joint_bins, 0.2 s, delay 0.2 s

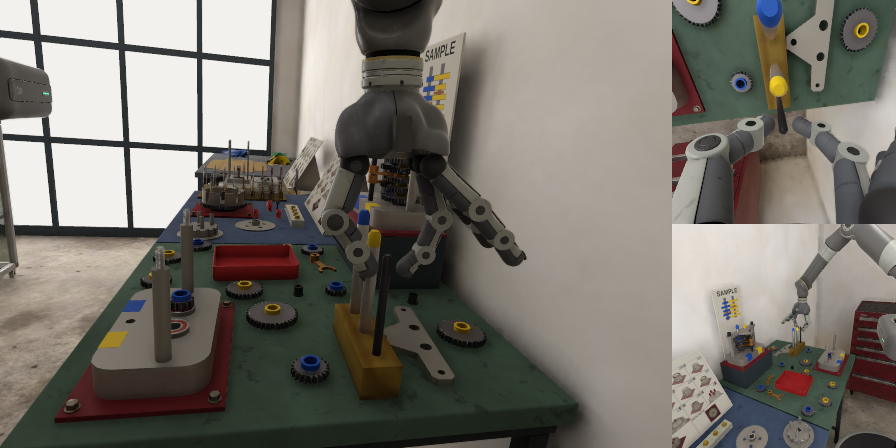R joints 43 45 10 92 -21 44 -21, 572 -351 159, 8 -3 -100, 94 -32 9, 19, tips 0 -23 176, 30 124 157, 0 20 178, -30 124 157. Torso joints 886. Base. Camera 356 -711 300, 37 89 -25, 93 -37 8

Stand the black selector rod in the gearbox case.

128 129 128 127 128 127 128 14 128 129 128 128 128 128 128 126 128 128 128 128 128 128 128 128
